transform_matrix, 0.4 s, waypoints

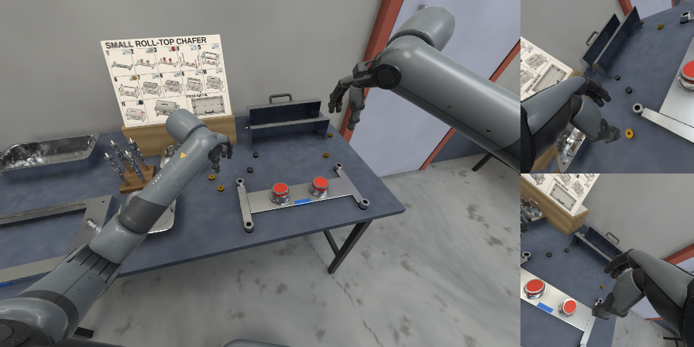R 640 -151 325, 1 1 -100, 95 32 1, 69, tips 17 4 124, 27 89 125, 6 89 125, -13 40 66. L 619 196 143, 1 2 -100, -98 19 -1, 56, tips 17 -11 124, 27 -84 125, 6 -84 124, -13 -40 67. Base. Camera 130 10 603, 70 8 -71, 12 -99 0
right matrix: -0.325 0.946 0.006 0.640 0.946 0.325 0.005 -0.151 0.003 0.007 -1.000 0.325; gripper: 0.069; thumb: 0.017 0.004 0.124; index: 0.027 0.089 0.125; middle: 0.006 0.089 0.125; ring: -0.013 0.040 0.066
left matrix: -0.193 -0.981 0.010 0.619 -0.981 0.193 0.017 0.196 -0.019 -0.006 -1.000 0.143; gripper: 0.056; thumb: 0.017 -0.011 0.124; index: 0.027 -0.084 0.125; middle: 0.006 -0.084 0.124; ring: -0.013 -0.040 0.067
base: 0.000 0.000 0.000

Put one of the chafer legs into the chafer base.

right matrix: -0.325 0.946 0.005 0.640 0.946 0.325 0.004 -0.152 0.002 0.007 -1.000 0.325; gripper: 0.068; thumb: 0.017 0.005 0.124; ring: -0.013 0.041 0.066
left matrix: -0.209 -0.978 0.015 0.632 -0.978 0.209 0.018 0.291 -0.020 -0.010 -1.000 0.166; gripper: 0.048; thumb: 0.017 -0.018 0.124; index: 0.027 -0.080 0.125; middle: 0.006 -0.081 0.125; ring: -0.013 -0.040 0.065
